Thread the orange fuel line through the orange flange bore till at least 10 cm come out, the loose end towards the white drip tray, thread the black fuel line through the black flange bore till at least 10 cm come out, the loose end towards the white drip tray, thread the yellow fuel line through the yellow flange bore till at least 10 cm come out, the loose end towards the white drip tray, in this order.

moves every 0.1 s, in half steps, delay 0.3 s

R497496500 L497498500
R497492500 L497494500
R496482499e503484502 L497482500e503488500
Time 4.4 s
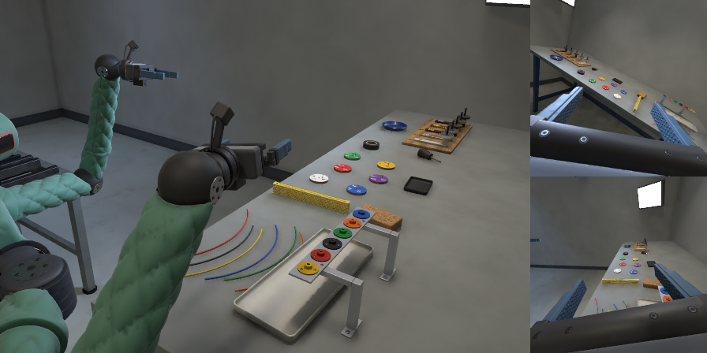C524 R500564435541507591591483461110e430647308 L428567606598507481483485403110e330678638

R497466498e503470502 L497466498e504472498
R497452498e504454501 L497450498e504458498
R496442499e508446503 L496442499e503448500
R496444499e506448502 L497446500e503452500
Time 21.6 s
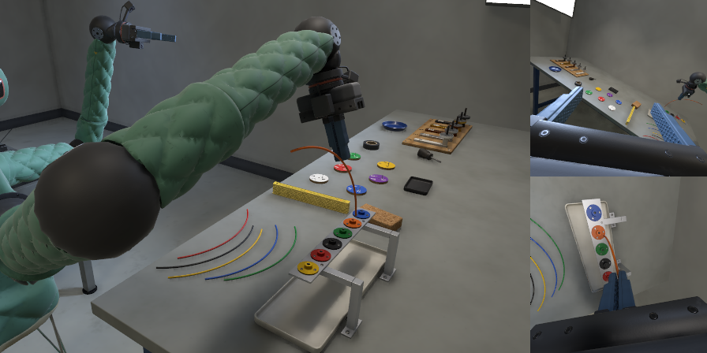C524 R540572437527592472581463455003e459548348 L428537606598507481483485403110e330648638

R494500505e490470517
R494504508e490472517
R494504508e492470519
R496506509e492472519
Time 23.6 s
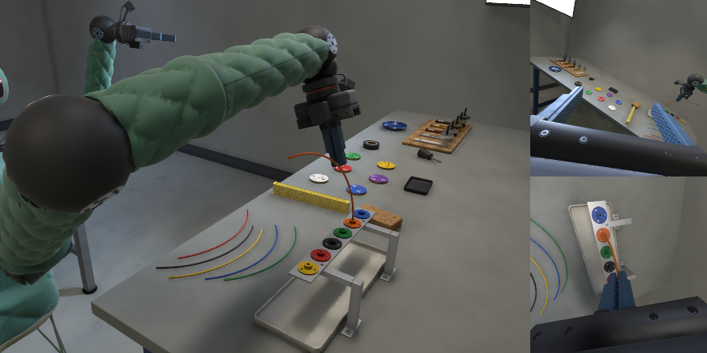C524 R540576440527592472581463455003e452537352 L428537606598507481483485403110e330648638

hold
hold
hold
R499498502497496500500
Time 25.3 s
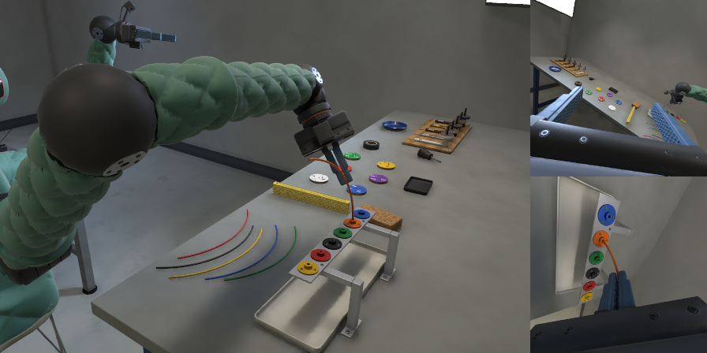C524 R545587444543576451588453506003e456532362 L428537606598507481483485403110e330648638

R504520505476468503500
R504520505478468504500
R505522503479466505500
R505522503479468505500
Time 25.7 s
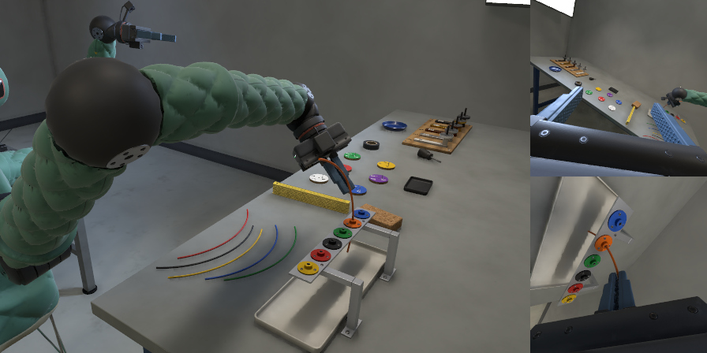C524 R547592446553568449585459534003e457530364 L428537606598507481483485403110e330648638

R503522502481466506500
R500520503481466506500
R499520502483466507500
R499522502481466509500
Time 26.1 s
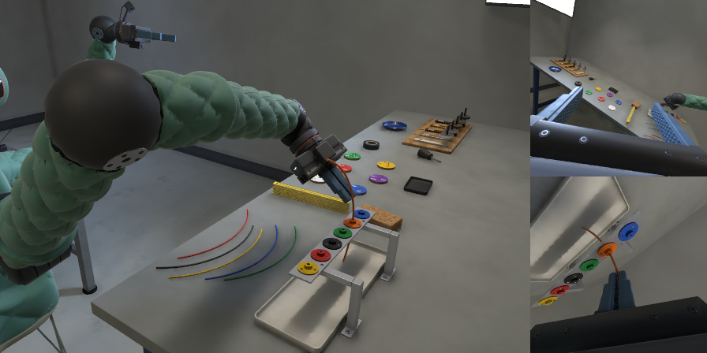C524 R549598447563562453575469558003e457531364 L428537606598507481483485403110e330648638

R500522500483466510500
R500520500484466508500
R498516499490474507500
R497512500493480507500
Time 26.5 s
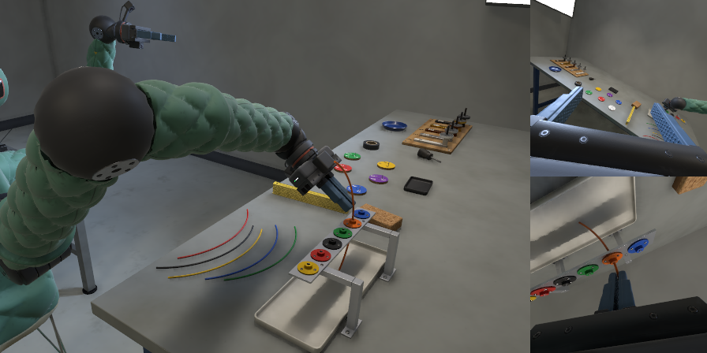C524 R549603447569560461560482578003e456532361 L428537606598507481483485403110e330648638

R497508500494486505500
R498504499495490504500
R497500498499494502500
hold
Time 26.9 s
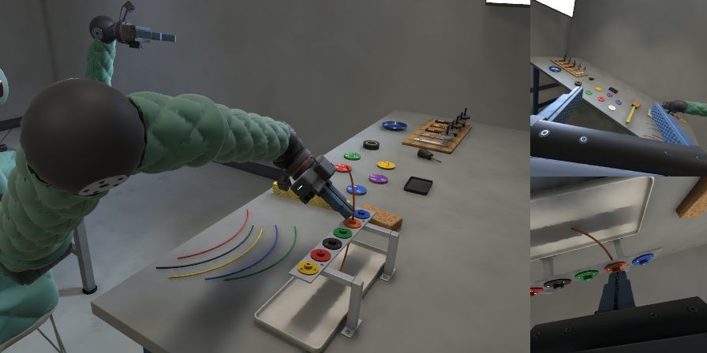C524 R550607447573562469545491589003e454535357 L428537606598507481483485403110e330648638

hold
hold
R497496500498500499517
hold
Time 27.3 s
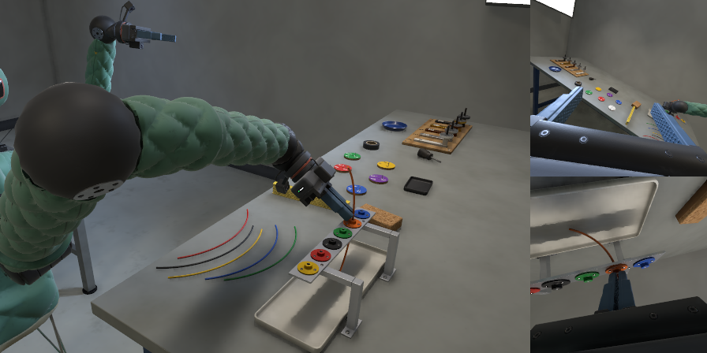C524 R550607447573562471542492590003e453535355 L428537606598507481483485403110e330648638

hold
hold
hold
hold
R492492501506504502500
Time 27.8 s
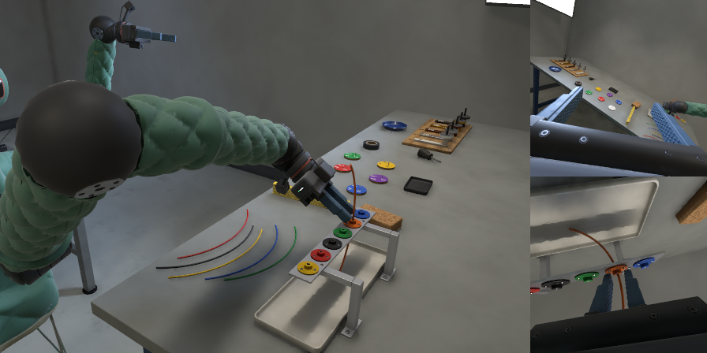C524 R550607447573562471542493591020e454535356 L428537606598507481483485403110e330648638

R485488504512510501500
R477484505518516503500
R468480507524518505500
R463474508528522505500
R461472507531524505500
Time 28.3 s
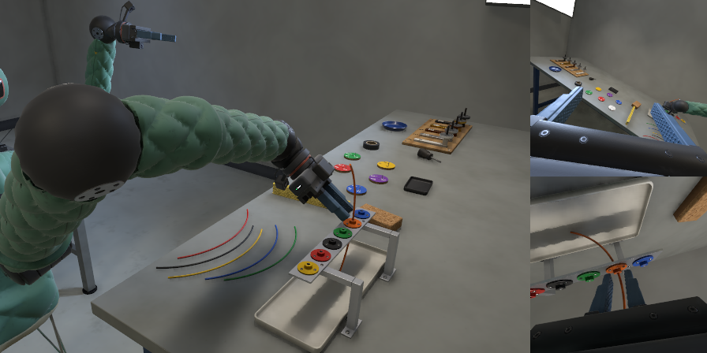C524 R548606448572564471546488588020e453536355 L428537606598507481483485403110e330648638

R460474508531524505500
R458472507530524506500e497508490
R457472506530524506500
R455472505530524506500
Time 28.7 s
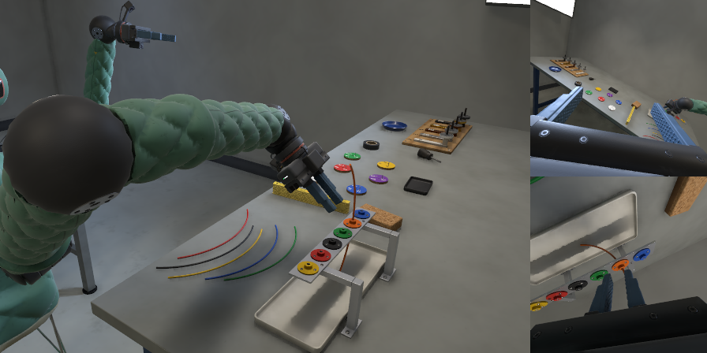C524 R542603449566571473558476578020e452538352 L428537606598507481483485403110e330648638

R454474506531524505500
R455472505530524506500
R455474505530524506500
R455474505530526506500
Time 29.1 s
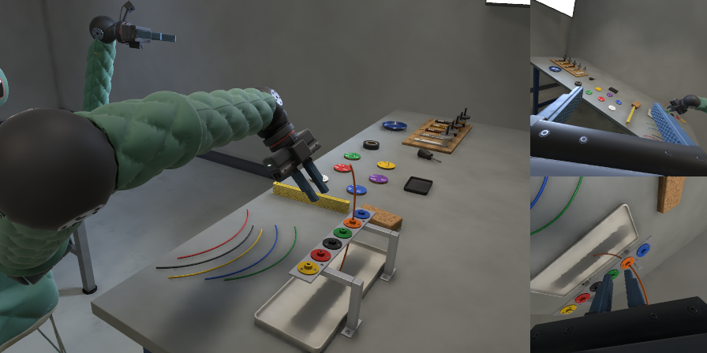C524 R532597451558579480572462557020e449540347 L428537606598507481483485403110e330648638

R452474505531526505500
R452472505530524506500
R453474504530522506500
R453474504530524506500
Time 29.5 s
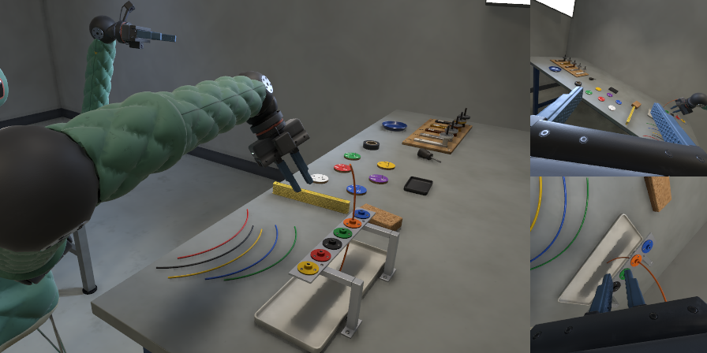C524 R524592452551585488582455534020e446543343 L428537606598507481483485403110e330648638

R453476504531524505500
R453476504531524505500
R453476504530524506500
R453478504531524508500e478508482
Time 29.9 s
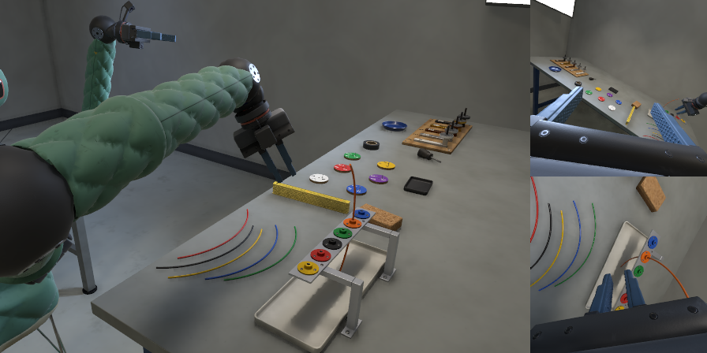C524 R514588453547588498588454510020e441546337 L428537606598507481483485403110e330648638

R455480505530524506500e478508482
R453480504531526505500
R456480503531524505500
R457482501530524506500
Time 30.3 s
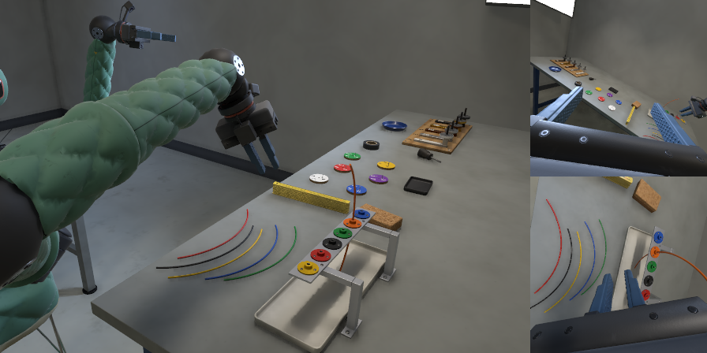C524 R506584454544589510589458485020e436549332 L428537606598507481483485403110e330648638

R459484503530524506500
R459486503530524506500
R459490503531524505500
R462492502531524505500
